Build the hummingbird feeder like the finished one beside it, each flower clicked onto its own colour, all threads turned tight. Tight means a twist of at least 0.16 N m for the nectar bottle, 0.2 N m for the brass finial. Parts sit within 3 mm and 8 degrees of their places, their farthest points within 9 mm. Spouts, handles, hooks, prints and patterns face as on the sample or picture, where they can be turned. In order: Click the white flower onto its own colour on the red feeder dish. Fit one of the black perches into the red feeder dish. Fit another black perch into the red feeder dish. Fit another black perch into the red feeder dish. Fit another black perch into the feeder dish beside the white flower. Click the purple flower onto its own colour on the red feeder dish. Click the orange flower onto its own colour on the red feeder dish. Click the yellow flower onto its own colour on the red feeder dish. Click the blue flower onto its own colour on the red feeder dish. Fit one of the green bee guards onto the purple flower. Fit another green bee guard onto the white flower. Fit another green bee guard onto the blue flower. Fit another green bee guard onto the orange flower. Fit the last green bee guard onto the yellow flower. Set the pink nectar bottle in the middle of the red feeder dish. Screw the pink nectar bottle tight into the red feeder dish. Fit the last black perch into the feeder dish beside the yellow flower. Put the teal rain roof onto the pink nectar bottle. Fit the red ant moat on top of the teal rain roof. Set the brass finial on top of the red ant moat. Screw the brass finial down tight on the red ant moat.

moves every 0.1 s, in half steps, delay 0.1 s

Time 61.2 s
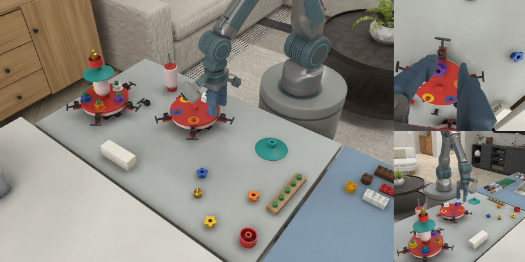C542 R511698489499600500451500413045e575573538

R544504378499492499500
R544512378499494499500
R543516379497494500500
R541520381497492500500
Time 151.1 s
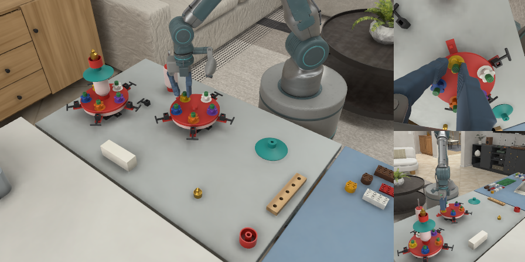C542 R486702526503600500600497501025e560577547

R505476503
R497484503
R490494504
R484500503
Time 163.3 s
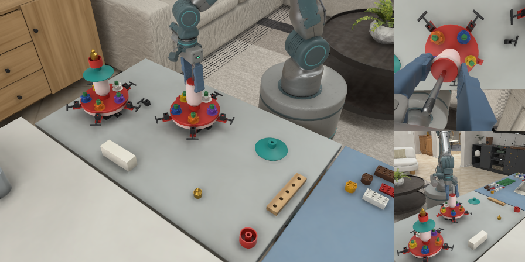C542 R489685518500600499444501583054e572572547

R503500500500500500500
hold
hold
hold
R503502500500500500511
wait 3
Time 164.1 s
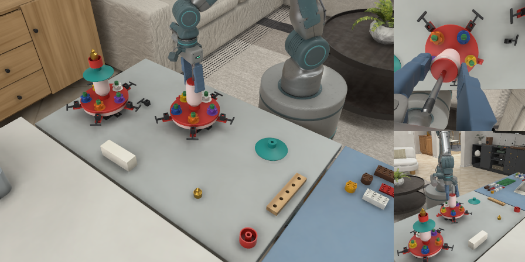C542 R489685518500600499445501584065e572572547

R506502500500496500500
R497502497501468501500
R488502492501432501500
R484502485500402500500
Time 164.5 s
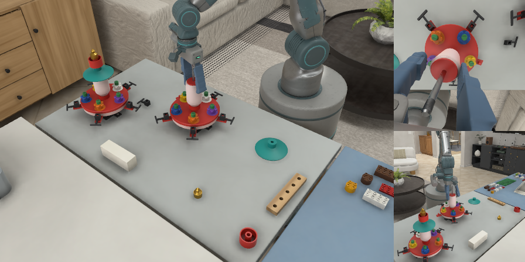C542 R489685517500600500438500579066e571572547

R487500479500388500500
R494498476500382500500
R502500472499380501500
R509500471499380501500
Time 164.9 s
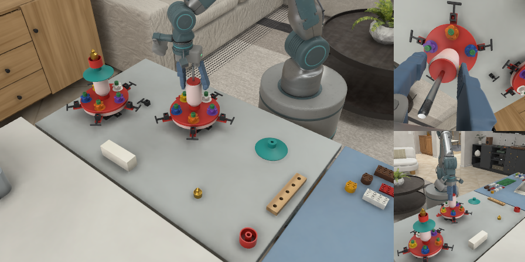C542 R486685513500600500401500512066e568574545

R513500472500380500500
R519500476500380500500
R524502482500382500500
R531500486499382501500
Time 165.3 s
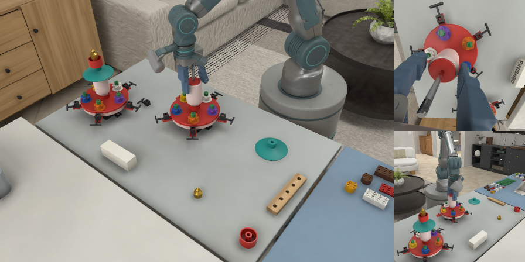C542 R488685506500600500429501430066e569574543

R533498492499380501500
R534500499500380500500
R532500506501380499500
R530500513501382499500
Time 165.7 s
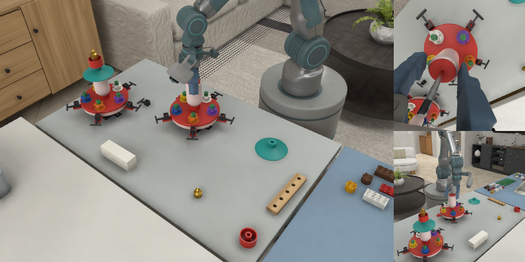C542 R494685505499600500509500400066e573572544

R527500519500382500500
R524500524500380500500
R518500529501380499500
R511500528501390499500
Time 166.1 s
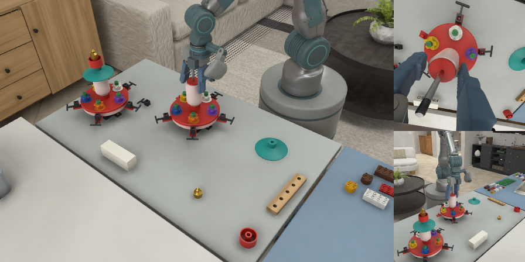C542 R500685508499600500583501444066e578571546

R507502526501404499500
R500500521501420499500
R495500518500436500460
R495500512500462500460
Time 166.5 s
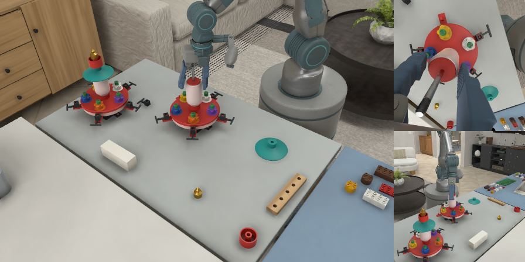C542 R501685513500600500599500514066e580570548

R500502506500486500460
hold
R503500500501500501490
R504500502500500500490
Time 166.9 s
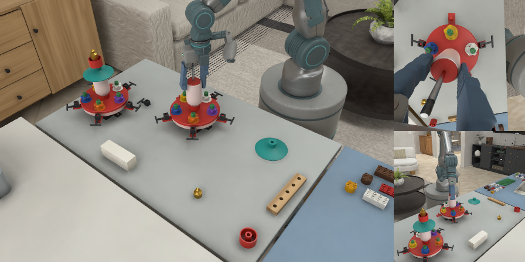C542 R500685514500600499595500530055e579570548

R503500500500502500490
R505500493500528500500
R507502486500562500500
R504502480500590500500
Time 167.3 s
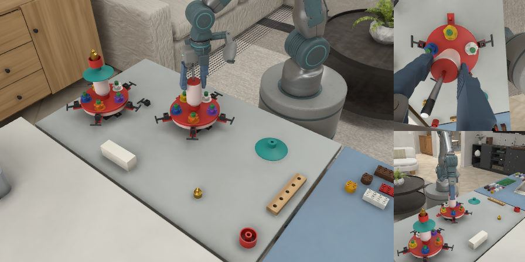C542 R500685514500600500597500523054e579570548

R500502476499606501500
R494502476497612500500
R489502478497612500500
R484500482497614503500
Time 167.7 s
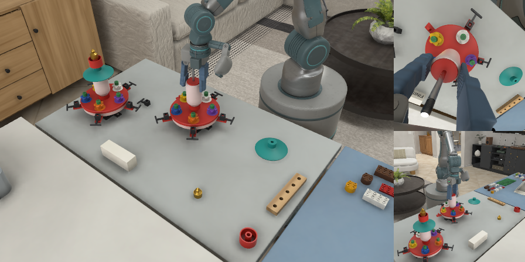C542 R499685509500600501587500451054e578571546

R481500485497614503500
R478500490497614503500
R478500496497614503500
R477500501498614504500
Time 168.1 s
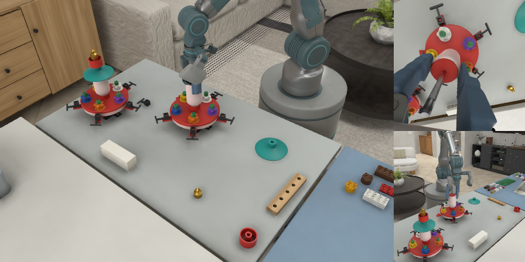C542 R495685505501600501521501402054e573572544

R477500507498612504500
R479500513498614504500
R481500517500614503500
R486500520500614503500
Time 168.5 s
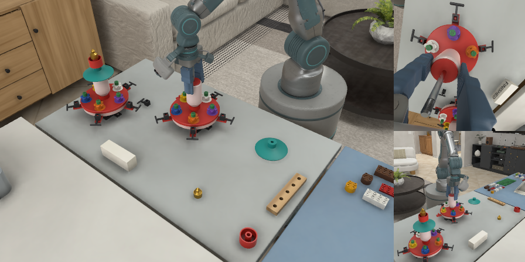C542 R489686506501600500441501419054e569573543

R490500525500614503500
R497500527500614503500
R501500528500614503500
R508500527500614503500
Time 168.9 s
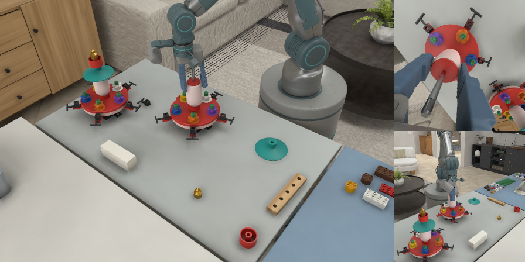C542 R487686511501600500401501490054e568574544

R513500526501614501500
R514500522501604501500
R516500518501592501500
R512500511501558501500
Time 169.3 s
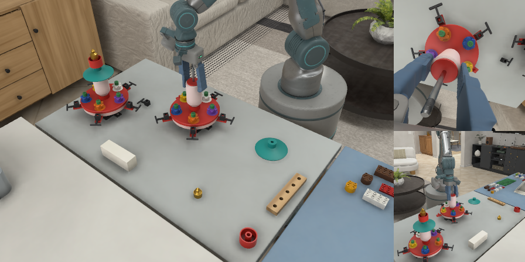C542 R488686516501600499425501566054e570573546

R507500505501524501500
hold
hold
R501500501501500501511
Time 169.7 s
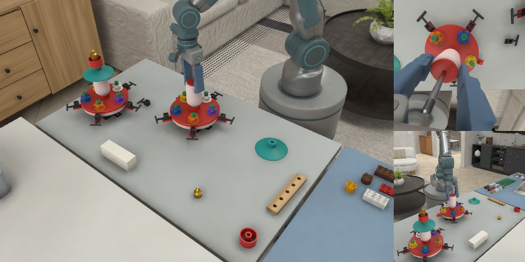C542 R489686518500600499445501583054e572572547

hold
hold
hold
R504500502501496501500
R497500497500468500500
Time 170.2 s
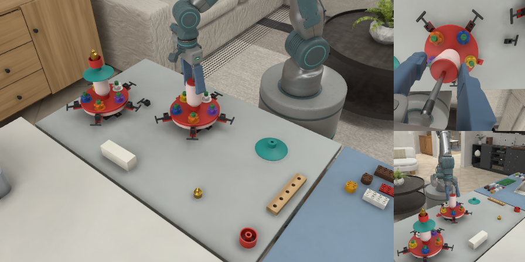C542 R489686518500600500445500584066e572572547

R489500494500434500500
R485500486500404500500
R489502478500388500500
R495500473501382501500
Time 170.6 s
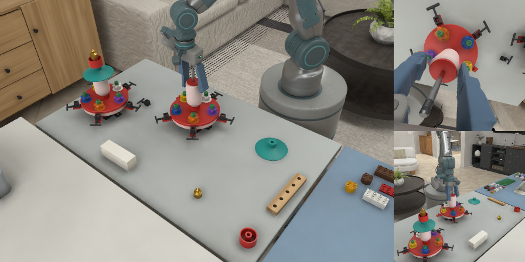C542 R487686516500600500415500553066e569573546

R500500470501380501500
R507500472500380500500
R513500475500382500500
R520500477499382501500
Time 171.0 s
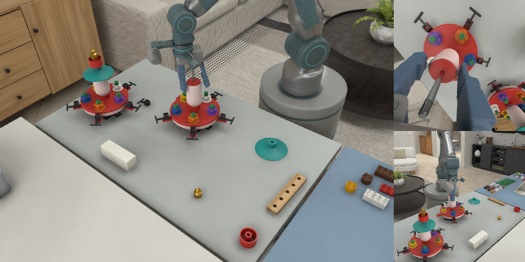C542 R486686509500600501405500468066e568574544

R525500480499380501500
R529500485500380500500
R532500491501382499500
R534500499500382500500
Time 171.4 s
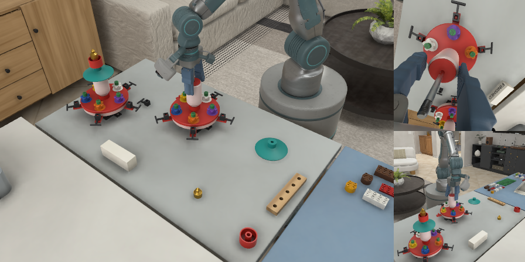C542 R491686505499600500466500406066e571573543

R532500506499380499500
R530500513500380500500
R527500519501380499500
R524500524501382499500
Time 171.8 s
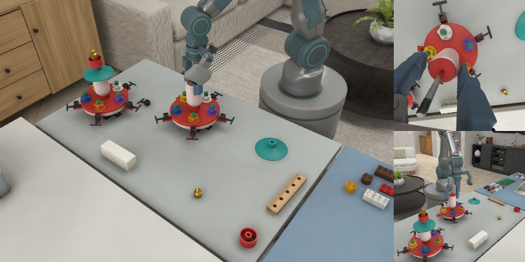C542 R497686506499600500551500414066e576571545

R520500528501382499500
R512500529500390500500
R505500527500402500500
R499500523501420499500
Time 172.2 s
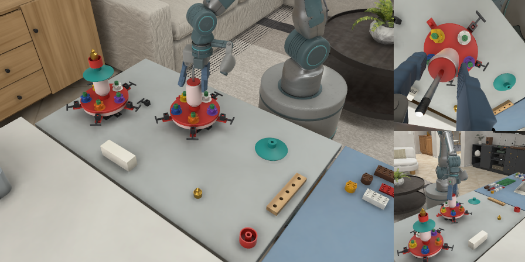C542 R501686511500600500598500483066e580570547

R496502517503436500460
R496502511501462501460
R500500506500486500460
R503500503500498500460
